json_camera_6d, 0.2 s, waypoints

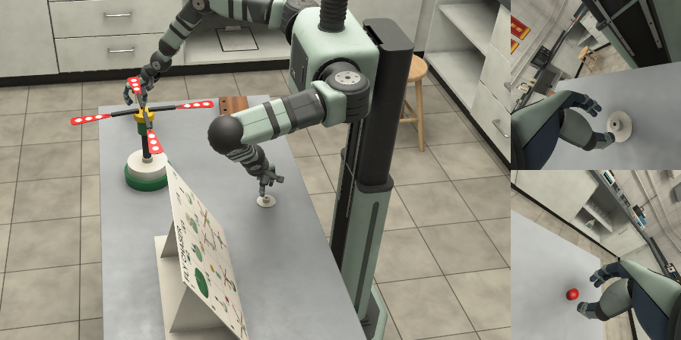R -406 -229 2289, -3 79 61, -94 -24 26, 38, tips 12 14 104, 20 65 105, 6 64 105, -8 33 55. L 30 52 1957, -4 79 61, -35 56 -75, 40, tips 13 -13 105, 20 -66 105, 5 -66 105, -8 -34 55. Base. Camera 1292, 4 -79 -61
{"right": {"position": [-0.406, -0.229, 2.289], "rotation": [-0.348, 0.564, -0.749, -0.937, -0.236, 0.257], "gripper": 0.038, "thumb": [0.012, 0.014, 0.104], "index": [0.020, 0.065, 0.105], "middle": [0.006, 0.064, 0.105], "ring": [-0.008, 0.033, 0.055]}, "left": {"position": [0.030, 0.052, 1.957], "rotation": [0.935, 0.245, -0.257, -0.353, 0.561, -0.749], "gripper": 0.040, "thumb": [0.013, -0.013, 0.105], "index": [0.020, -0.066, 0.105], "middle": [0.005, -0.066, 0.105], "ring": [-0.008, -0.034, 0.055]}, "base": [0.000, 0.000, 0.000]}

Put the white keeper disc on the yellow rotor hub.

{"right": {"position": [-0.406, -0.229, 2.289], "rotation": [-0.348, 0.564, -0.749, -0.937, -0.236, 0.257], "gripper": 0.038, "thumb": [0.013, 0.013, 0.104], "index": [0.020, 0.065, 0.105], "middle": [0.006, 0.064, 0.105], "ring": [-0.008, 0.033, 0.056]}, "left": {"position": [0.033, 0.065, 1.966], "rotation": [0.935, 0.245, -0.257, -0.353, 0.560, -0.749], "gripper": 0.040, "thumb": [0.013, -0.013, 0.105], "index": [0.020, -0.066, 0.105], "middle": [0.005, -0.066, 0.105], "ring": [-0.008, -0.034, 0.055]}, "base": [0.000, 0.000, 0.000]}
